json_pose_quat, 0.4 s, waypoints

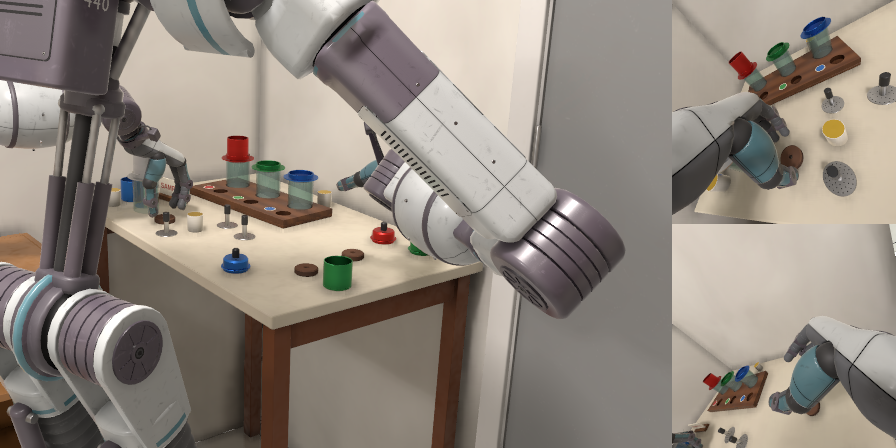R 584 -60 170, 32 87 -38, 94 -34 1, 41, tips 21 16 154, 22 100 155, 8 55 93. L 569 421 39, 0 0 -100, -100 0 0, 57, tips 22 -20 153, 34 -97 155, 9 -98 155. Base. Camera -803 -813 581, 82 48 -30, 51 -86 4
{"right": {"position": [0.584, -0.060, 0.170], "rotation": [0.317, -0.678, -0.479, -0.458], "gripper": 0.041, "thumb": [0.021, 0.016, 0.154], "index": [0.022, 0.100, 0.155], "middle": [0.008, 0.055, 0.093]}, "left": {"position": [0.569, 0.421, 0.039], "rotation": [0.002, 0.706, -0.708, -0.001], "gripper": 0.057, "thumb": [0.022, -0.020, 0.153], "index": [0.034, -0.097, 0.155], "middle": [0.009, -0.098, 0.155]}, "base": [0.000, 0.000, 0.000]}

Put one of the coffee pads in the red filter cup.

{"right": {"position": [0.585, -0.060, 0.171], "gripper": 0.042, "index": [0.022, 0.101, 0.155]}, "left": {"position": [0.569, 0.422, 0.018], "gripper": 0.045, "thumb": [0.021, -0.025, 0.153], "index": [0.034, -0.089, 0.155], "middle": [0.009, -0.089, 0.155]}}
